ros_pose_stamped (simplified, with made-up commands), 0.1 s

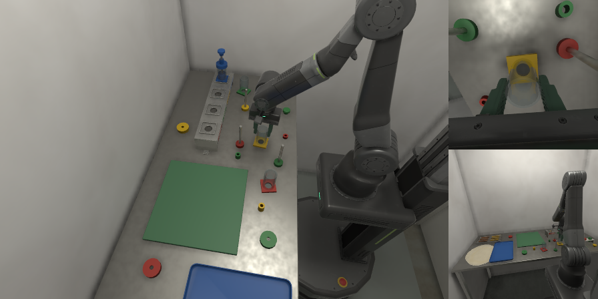R 411 -132 82, 0 0 -100, 99 -15 0, 43. Base. Camera 433 556 824, 12 -61 -78, -99 -17 -2
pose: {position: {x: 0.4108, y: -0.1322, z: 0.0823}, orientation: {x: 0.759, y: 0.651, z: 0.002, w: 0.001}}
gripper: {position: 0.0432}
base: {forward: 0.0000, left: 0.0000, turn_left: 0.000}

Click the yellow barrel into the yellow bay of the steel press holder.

pose: {position: {x: 0.4233, y: -0.1450, z: 0.1119}, orientation: {x: 0.768, y: 0.641, z: 0.001, w: 0.001}}
gripper: {position: 0.0334}
base: {forward: -0.0002, left: -0.0001, turn_left: 0.000}
